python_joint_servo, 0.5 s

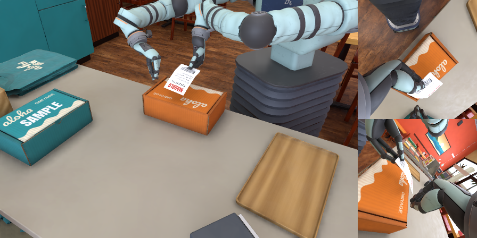R joints 77 32 -52 56 142 -89 -49, 578 -32 946, -1 24 -97, -23 94 23, 0, tips 12 33 104, 18 40 105, 4 41 105. L joints 95 16 -79 98 115 -141 7, 458 -3 963, 78 55 -31, 25 18 95, 0, tips 13 -33 104, 16 -41 105, 4 -41 105. Torso joints 232. Base. Camera 876 718 1373, -37 -71 -60, -89 45 1
right.servo_j([1.352, 0.558, -0.912, 0.973, 2.485, -1.545, -0.859])
right.gripper.move(0.000)
right.move_thumb(0.012, 0.033, 0.104)
right.move_index(0.018, 0.040, 0.105)
right.move_middle(0.004, 0.041, 0.105)
left.servo_j([1.656, 0.285, -1.383, 1.707, 2.003, -2.453, 0.119])
left.gripper.move(0.000)
left.move_thumb(0.013, -0.033, 0.104)
left.move_index(0.016, -0.041, 0.105)
left.move_middle(0.004, -0.041, 0.105)
torso.move(0.232)
base.move(0.000, 0.000, 0.000)

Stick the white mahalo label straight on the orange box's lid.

right.servo_j([1.331, 0.572, -0.920, 1.068, 2.445, -1.488, -0.820])
right.move_thumb(0.012, 0.037, 0.102)
right.move_index(0.018, 0.041, 0.105)
left.servo_j([1.671, 0.239, -1.428, 1.598, 2.064, -2.452, 0.127])
left.move_thumb(0.014, -0.049, 0.098)
left.move_index(0.016, -0.031, 0.100)
left.move_middle(0.004, -0.036, 0.102)
